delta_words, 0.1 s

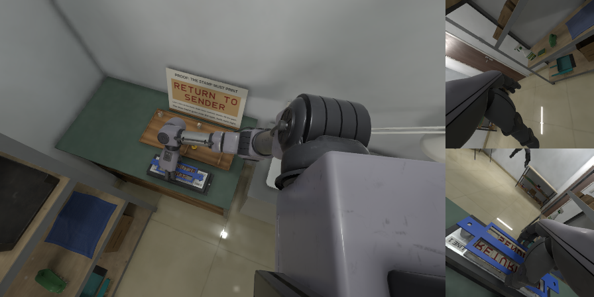R -212 879 289, -3 100 1, -33 0 -94, 67, tips 15 4 125, 24 86 126, 5 86 125, -12 43 56, -28 40 51. L -150 818 -324, -3 94 -34, 96 12 25, 96, tips 15 12 123, 26 -105 124, 5 -106 125, -16 -106 122, -40 -102 103. Base. Head -83 66. Camera 1751, 0 91 41, 100 0 0

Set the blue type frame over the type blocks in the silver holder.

R down 1 tipaway 0 close 15t501518500i499491500m500492499r500500500l500500500 L right 0t500500500r500500500
